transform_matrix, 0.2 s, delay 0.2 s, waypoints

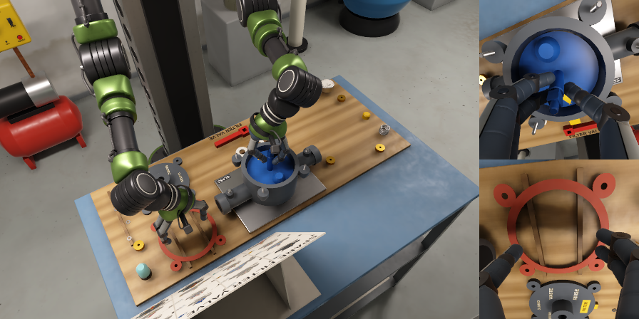R 598 -271 67, 0 0 -100, 0 -100 0, 90, tips 0 -54 146, 12 53 147, -12 53 147. L 584 -1 152, 5 2 -100, -44 -90 -4, 9, tips 0 13 145, 12 -14 147, -12 -12 146. Base. Camera 1060 -338 903, -54 28 -79, 52 86 -5
right matrix: 1.000 0.004 -0.004 0.598 0.004 -1.000 -0.002 -0.271 -0.004 0.002 -1.000 0.067; gripper: 0.090; thumb: 0.000 -0.054 0.146; index: 0.012 0.053 0.147; middle: -0.012 0.053 0.147
left matrix: 0.899 -0.436 0.049 0.584 -0.437 -0.899 0.021 -0.001 0.034 -0.041 -0.999 0.152; gripper: 0.009; thumb: 0.000 0.013 0.145; index: 0.012 -0.014 0.147; middle: -0.012 -0.012 0.146
base: 0.000 0.000 0.000

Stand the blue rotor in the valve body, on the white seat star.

right matrix: 1.000 0.004 -0.004 0.599 0.004 -1.000 -0.003 -0.270 -0.004 0.003 -1.000 0.067; gripper: 0.091; thumb: 0.000 -0.055 0.145
left matrix: 0.899 -0.436 0.048 0.584 -0.437 -0.899 0.021 -0.001 0.034 -0.040 -0.999 0.191; gripper: 0.027; thumb: 0.000 0.023 0.145; index: 0.012 -0.023 0.146; middle: -0.012 -0.021 0.146
